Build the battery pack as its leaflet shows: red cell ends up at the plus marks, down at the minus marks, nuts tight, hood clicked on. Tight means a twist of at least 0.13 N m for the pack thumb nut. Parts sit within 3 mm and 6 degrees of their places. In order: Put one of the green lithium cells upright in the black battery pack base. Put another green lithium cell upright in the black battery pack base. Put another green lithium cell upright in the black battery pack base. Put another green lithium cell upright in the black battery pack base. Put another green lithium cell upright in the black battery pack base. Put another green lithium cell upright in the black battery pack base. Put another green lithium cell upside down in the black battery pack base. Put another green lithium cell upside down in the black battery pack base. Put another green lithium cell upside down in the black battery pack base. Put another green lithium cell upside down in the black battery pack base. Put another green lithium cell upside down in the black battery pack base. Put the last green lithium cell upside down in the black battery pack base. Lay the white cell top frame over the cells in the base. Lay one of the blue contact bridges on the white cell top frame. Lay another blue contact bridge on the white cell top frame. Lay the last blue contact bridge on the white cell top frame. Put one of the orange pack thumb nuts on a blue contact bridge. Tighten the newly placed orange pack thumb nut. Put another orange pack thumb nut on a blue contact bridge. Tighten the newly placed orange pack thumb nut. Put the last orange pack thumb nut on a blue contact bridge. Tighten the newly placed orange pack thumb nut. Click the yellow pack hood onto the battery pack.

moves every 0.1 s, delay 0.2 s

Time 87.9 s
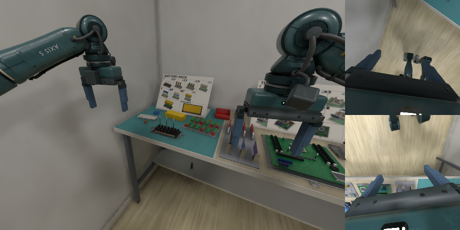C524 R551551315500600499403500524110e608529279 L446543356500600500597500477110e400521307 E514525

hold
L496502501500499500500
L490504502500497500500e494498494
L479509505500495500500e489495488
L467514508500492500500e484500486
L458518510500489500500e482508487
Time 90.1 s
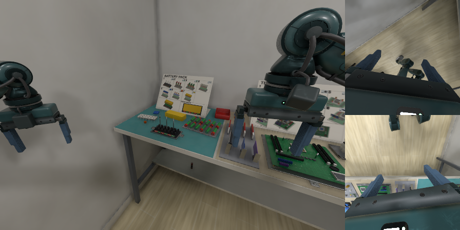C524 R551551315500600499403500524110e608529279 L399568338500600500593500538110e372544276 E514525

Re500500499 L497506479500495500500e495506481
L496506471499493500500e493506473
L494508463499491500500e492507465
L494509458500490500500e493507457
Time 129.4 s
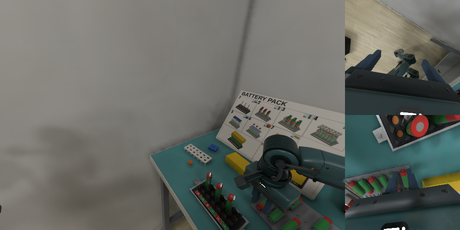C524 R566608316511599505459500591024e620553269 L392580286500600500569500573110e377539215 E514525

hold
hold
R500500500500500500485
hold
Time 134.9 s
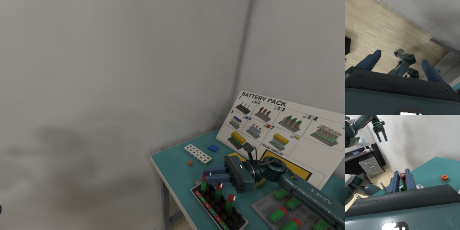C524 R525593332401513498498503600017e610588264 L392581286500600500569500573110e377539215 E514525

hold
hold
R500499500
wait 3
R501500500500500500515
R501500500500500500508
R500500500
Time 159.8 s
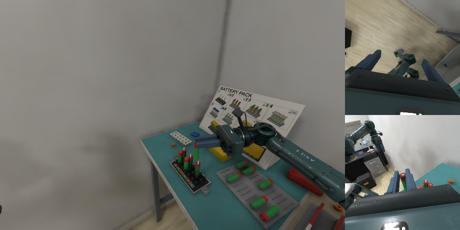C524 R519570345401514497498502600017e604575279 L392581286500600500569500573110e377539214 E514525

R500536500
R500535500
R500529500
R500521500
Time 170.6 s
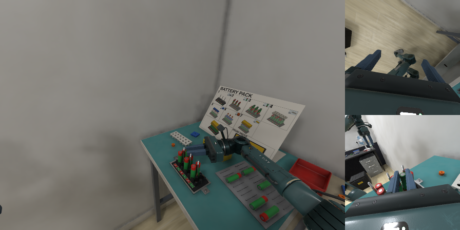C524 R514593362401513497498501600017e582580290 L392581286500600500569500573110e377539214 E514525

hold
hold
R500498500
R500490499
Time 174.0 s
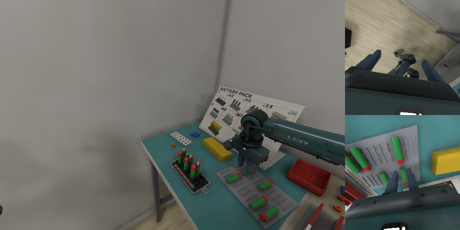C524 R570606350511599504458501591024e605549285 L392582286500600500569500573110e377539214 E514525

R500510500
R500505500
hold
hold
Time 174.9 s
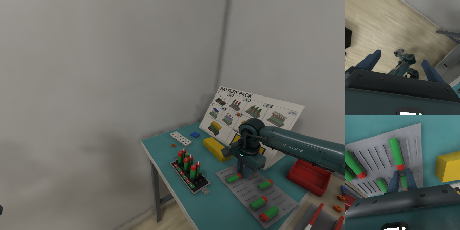C524 R570612350511599504459501591017e605551285 L392582286500600500569500573110e377539214 E514525

hold
R500488500
R500475501
R498467501500500502500
R494468501500501504500
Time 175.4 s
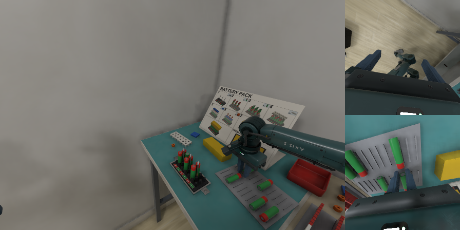C524 R570607350511599504459501591017e605548285 L392582286500600500569500573110e377539214 E514525

R486471501498504511500
R478473502496508518500
R473473503494511522500
R470471504494512525500
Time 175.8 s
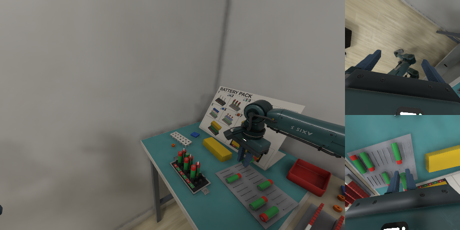C524 R566595350499600502463498593017e605545285 L392582287500600500569500573110e377539214 E514525

R468470504494512526500
R469469504494512526500
R471469505495512525500
R473470505495511523500
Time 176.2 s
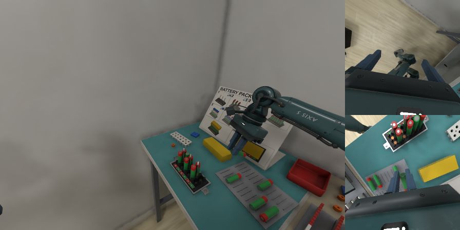C524 R551581352459591496484497599017e602546286 L392582286500600500569500573110e377539214 E514525

R481479503496507517500
R489488502498504510500
hold
R499499500
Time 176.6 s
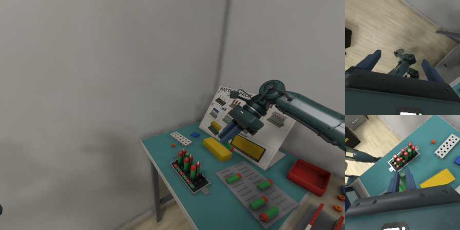C524 R542572354437577498496500600017e602548287 L392582286500600500569500573110e377539214 E514525

R500500500500500500500
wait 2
R497500500500500503500
R493500500500500506500
R488501499500500511500
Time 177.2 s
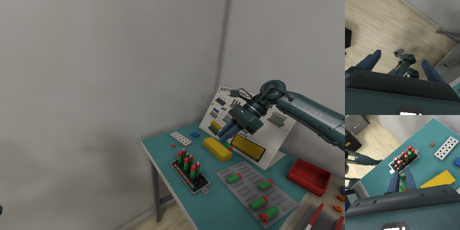C524 R542571354436576498497500600017e602549287 L392582286500600500569500573110e377539214 E514525

R483500499500500515500
R481500499499500518500
R480499500499500519500
R479499500499501520500
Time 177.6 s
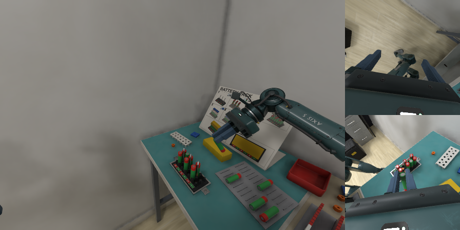C524 R535571353421561497497500600017e602556286 L392582286500600500569500573110e377539214 E514525

R480498499499501520500
R481498499499500520500
R481499499499500519500
R483499500499500517500
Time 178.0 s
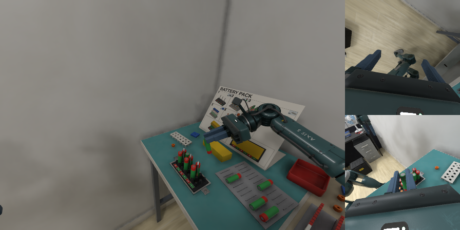C524 R528571353408539498498501600017e602564285 L392582286500600500569500573110e377539214 E514525

R486499500500500515500
R490500500500500511500
R495504499500500506500
R498515499e500507498
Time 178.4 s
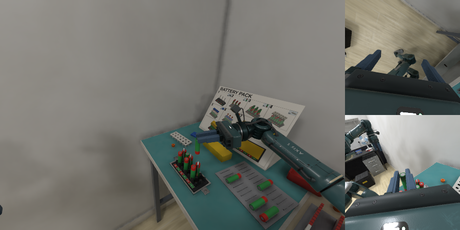C524 R520571353401514497497501600017e597576284 L392582286500600500569500573110e377539214 E514525

R499528500
R500536501
R500537500
R500529499
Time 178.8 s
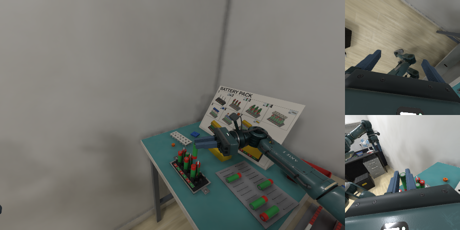C524 R520580353401512497497501600017e596580283 L392581286500600500569500573110e377539214 E514525

R500519499
R500513500
R500512500
R500509500
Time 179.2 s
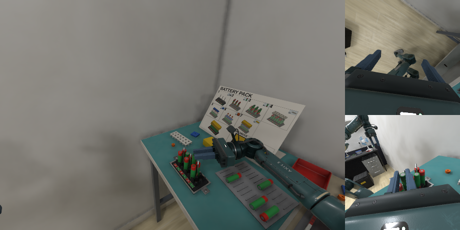C524 R520590353401512497497501600017e594584282 L392581286500600500569500573110e377539215 E514525

R500505500
hold
hold
hold
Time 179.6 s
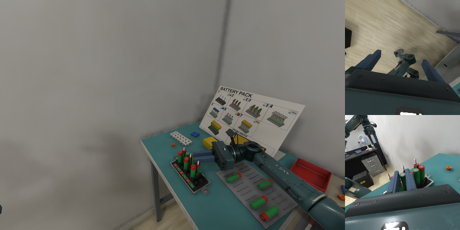C524 R520593353401512497497501600017e593585282 L392581286500600500569500573110e377539214 E514525

R500500500500500500514
R500500500500500500508
hold
hold
R500495500
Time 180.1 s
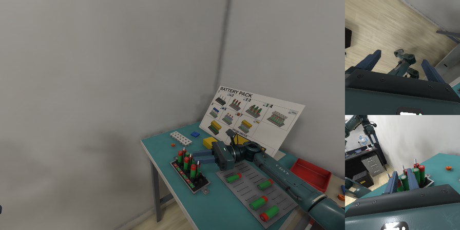C524 R520593353401512497497501600025e593585282 L392581286500600500569500573110e377539215 E514525

R500485500
R502475500500500499500
R504469498500499497503
R511473495501498492500
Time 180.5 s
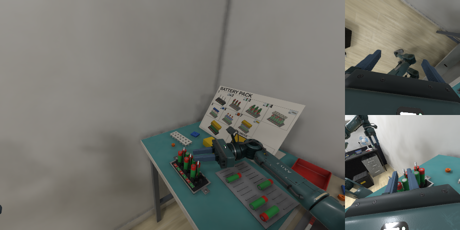C524 R520589353401513497497501600025e594584282 L392581286500600500569500573110e377539214 E514525

R520484492504497484496
R529494489506496478500
R535497486506494474500
R538498485506494472500
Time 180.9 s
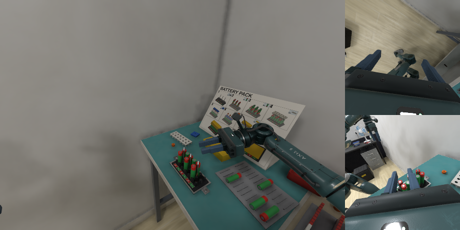C524 R528579349406534494493497600024e602572282 L392581286500600500569500573110e377539215 E514525

R539499486507494471500
R539504487507494470500
R538512488506493471500
R537520489506493471500
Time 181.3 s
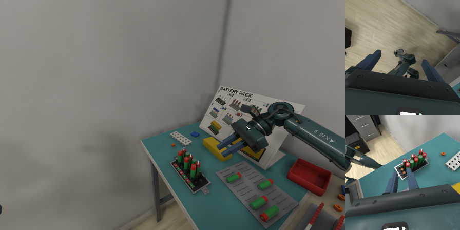C524 R545579343429570492482492598024e610558280 L392581287500600500569500573110e377539215 E514525

R536525489506494471500
R535527489507494471500e509486492
R535527490507494471500
R535525491507494472500
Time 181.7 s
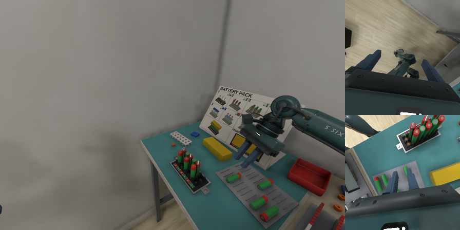C524 R559588339461592495471493595024e613553277 L392581286500600500569500573110e377539215 E514525

R534524491506494473500
R528519493505495477500
R517511496503497486500
R509506498501499493500
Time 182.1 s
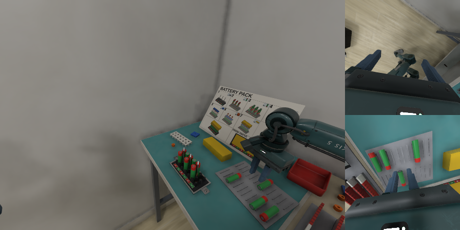C524 R575599335505600504459499591024e617549273 L392581287500600500569500573110e377539215 E514525

hold
R500500500500500499500
R499500500
hold
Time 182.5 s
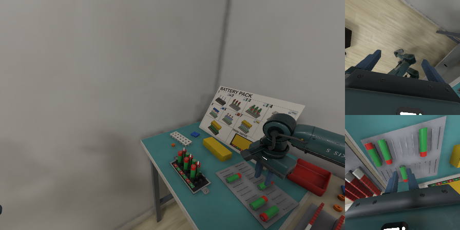C524 R577601334511599505458500591024e617549273 L392581286500600500569500573110e377539214 E514525

hold
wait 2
R500510499
R500519499
R501521500
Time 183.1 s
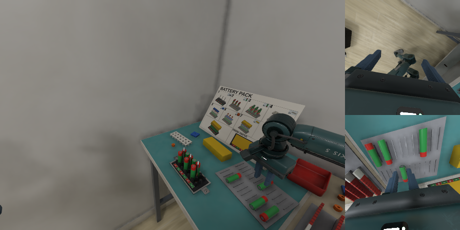C524 R577601334511599505458500591024e617550273 L392581286500600500569500573110e377539214 E514525

R501517500
R500514500
R500510500
hold
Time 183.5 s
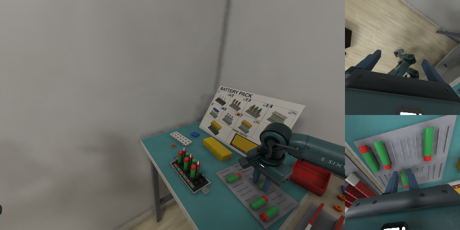C524 R577610334511599505458501591024e617553273 L392581286500600500569500573110e377539214 E514525

R500502500
R500500500500500500485
hold
hold
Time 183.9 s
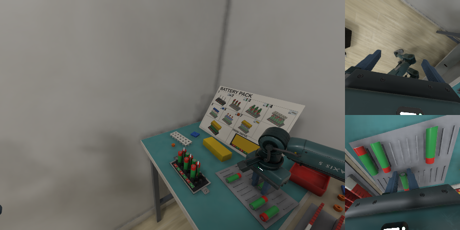C524 R577612334511599505458500591023e617554273 L392581286500600500569500573110e377539214 E514525

hold
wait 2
R500488500
R499476501
R497468502499500502500
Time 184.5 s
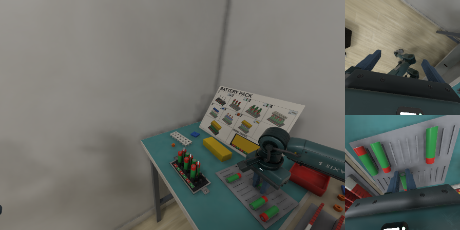C524 R577612334511599505458501591017e617554272 L392581286500600500569500573110e377539214 E514525

R494467503499500505500
R486471507497501510500
R478475511494503516500
R471473515491504521500
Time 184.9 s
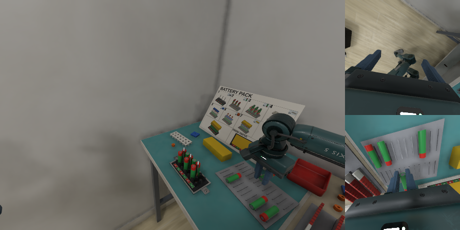C524 R575598335506600504459499591017e616549274 L392581286500600500569500573110e377539214 E514525

R467470517491504524500
R465468518491504526500
R466468518491504526500
R468468517491504524500
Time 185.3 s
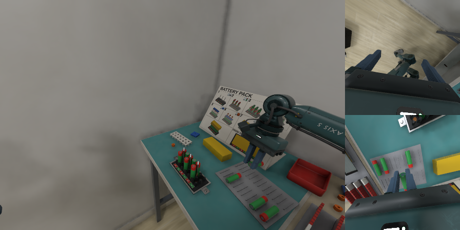C524 R564587341479597493464499593017e610548280 L392581286500600500569500573110e377539214 E514525

R471471515492504522500
R479480511494503516500
R488489506497502509500
R495495502
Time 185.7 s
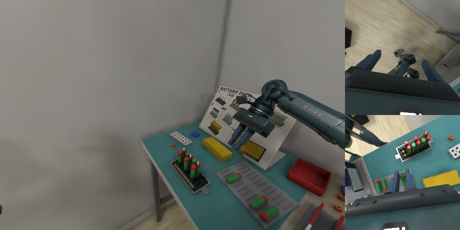C524 R549573349443580482470500595017e599548289 L392581286500600500569500573110e377539214 E514525

hold
R500500500500500500500
hold
hold
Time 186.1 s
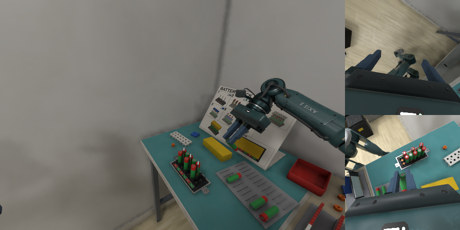C524 R547571350438577481471500596017e598548289 L392581286500600500569500573110e377539214 E514525

R497500500499500503500
R494500499498500506500
R488500497497500510500
R483500495496500515500
R481500494495500518500
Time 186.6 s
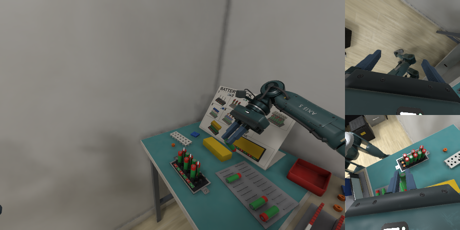C524 R544571349432571480471500596017e598551289 L392581286500600500569500573110e377539214 E514525

R481499494495500519500
R480499494495500519500
R480499494495500519500
R481499494495500518500
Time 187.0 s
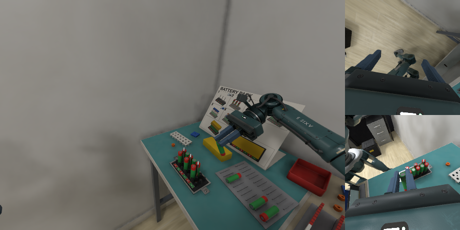C524 R536571346416548475471499596017e598560289 L392581286500600500569500573110e377539214 E514525

R482498495495500518500
R484498495496500517500
R487499496496500515500
R491500497497500510500
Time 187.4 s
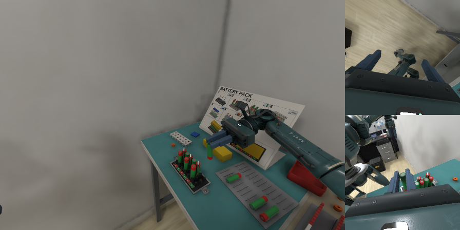C524 R529570344407525473472499596017e596568287 L392581286500600500569500573110e377539214 E514525

R495504499499500505500
R498516499e500505499
R499528500
R501536500
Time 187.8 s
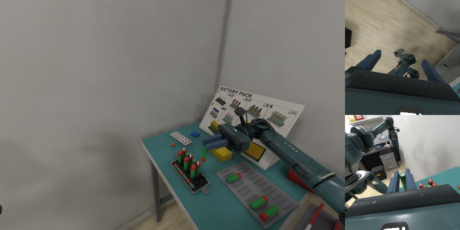C524 R525571343405512472472498596017e595574286 L392581286500600500569500573110e377539214 E514525

R500537500
R500529500
R500519500
R500514499
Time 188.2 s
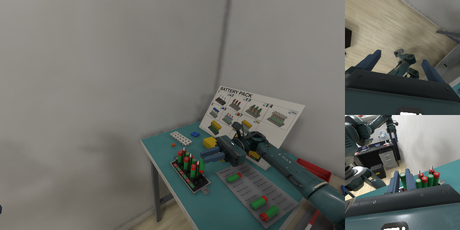C524 R525587343405512472472498596017e593580285 L392581286500600500569500573110e377539214 E514525

R500511499
R500508500
R500505501
R500503501
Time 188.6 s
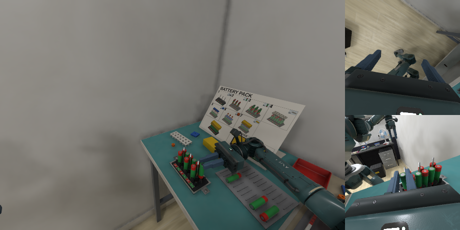C524 R526592343405512472472498596017e592581285 L392581287500600500569500573110e377539215 E514525

R500501500500500500500
hold
hold
R500500500500500500515
R500500500500500500508
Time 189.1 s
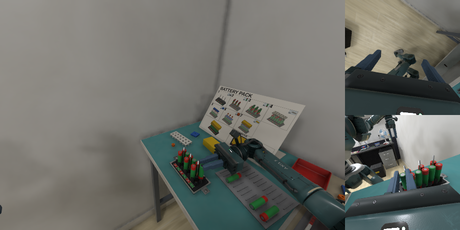C524 R525593343405513472472499596017e591582285 L392581286500600500569500573110e377539214 E514525

hold
hold
R500498500
R500490500
